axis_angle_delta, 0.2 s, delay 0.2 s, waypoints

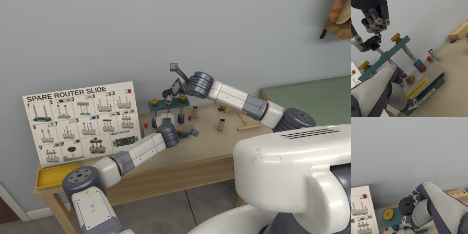R 734 -4 252, 29 52 -80, 87 -48 0, 29, tips 14 17 124, 15 79 126, 6 44 75, -10 40 66, -22 39 59. L 692 6 88, 34 -7 -94, -92 19 -35, 29, tips 15 -16 124, 15 -77 125, 6 -44 74, -10 -40 66, -21 -39 60. Base. Camera -30 203 890, 69 -21 -70, -26 -96 4

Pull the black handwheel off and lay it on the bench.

right position: 0.1 0.0 0.1; rotation: 0.07 0.99 0.15 0.1; gripper: 1.1; thumb: 0.5 4.9 -2.1; index: 0.8 -5.1 -2.3; middle: 0.0 0.0 -0.5; ring: 0.0 0.0 -0.5; little: 0.1 0.0 -0.3
left position: 0.2 0.2 -0.5; rotation: 0.29 0.95 0.14 1.1; gripper: 3.0; thumb: 0.0 0.0 0.0; index: 0.1 -0.2 0.1; middle: 0.0 0.0 0.0; ring: 0.0 0.0 0.0; little: 0.0 0.0 0.0
base: 0.0 -0.1 0.0
